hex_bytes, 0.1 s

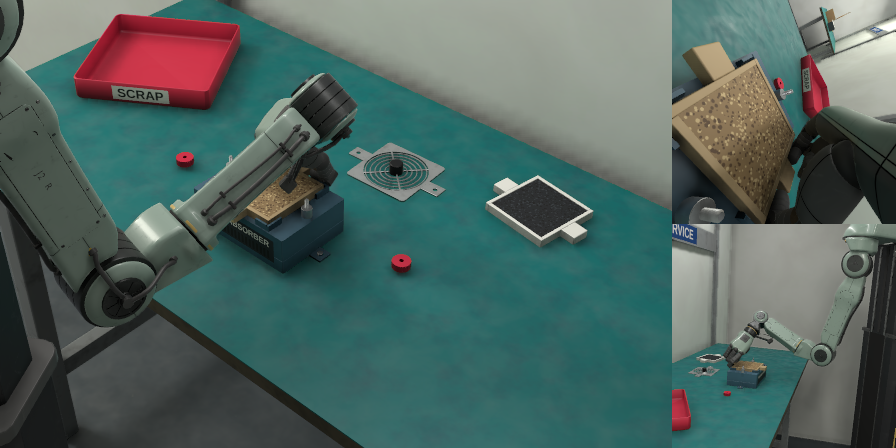R -36 930 1274, 33 87 37, -74 0 67, 21, tips 22 28 129, 23 84 130, 8 52 90, -14 49 80. Base. Camera 992, 1 63 78, 100 -1 0

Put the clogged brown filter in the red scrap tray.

800800800800800800D237FE8158038007F47FF800800800800800800800800800
